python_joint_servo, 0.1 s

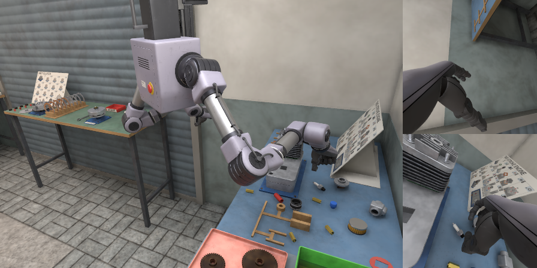R joints -11 49 115 46 -59 6, 440 -425 112, -2 2 -100, 97 23 -1, 15, tips 15 26 108, 23 67 109, 5 43 74, -11 40 66, -27 37 59. L joints -30 12 139 158 61 165, 344 281 110, 24 63 -74, -96 26 -8, 96, tips 15 12 123, 26 -105 124, 5 -106 125, -16 -106 122, -40 -102 103. Torso joints 482. Base. Camera -395 -986 707, 44 80 -42, 86 -50 -6
right.servo_j([-0.199, 0.862, 2.002, 0.802, -1.026, 0.106])
right.gripper.move(0.015)
right.move_thumb(0.015, 0.026, 0.108)
right.move_index(0.023, 0.067, 0.109)
right.move_middle(0.005, 0.043, 0.074)
right.move_ring(-0.011, 0.040, 0.066)
right.move_little(-0.027, 0.037, 0.059)
left.servo_j([-0.520, 0.216, 2.429, 2.765, 1.057, 2.880])
left.gripper.move(0.096)
left.move_thumb(0.015, 0.012, 0.123)
left.move_index(0.026, -0.105, 0.124)
left.move_middle(0.005, -0.106, 0.125)
left.move_ring(-0.016, -0.106, 0.122)
left.move_little(-0.040, -0.102, 0.103)
torso.move(0.482)
base.move(0.000, 0.000, 0.000)

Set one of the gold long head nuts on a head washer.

right.servo_j([-0.328, 0.902, 1.949, 0.744, -0.831, 0.185])
left.servo_j([-0.521, 0.212, 2.429, 2.763, 1.055, 2.878])
